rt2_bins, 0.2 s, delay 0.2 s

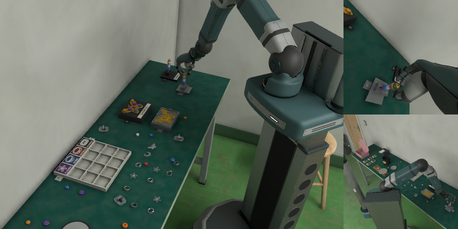R 116 -571 106, -23 -11 -97, 40 -91 1, 25, tips 15 27 125, 24 66 125, 6 66 125. Base. Camera 965 846 1083, -39 -70 -60, -89 45 6

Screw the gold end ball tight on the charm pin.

0 128 128 128 128 128 128 190 128 128 128 128 128 128 128 128 128 128 128 128
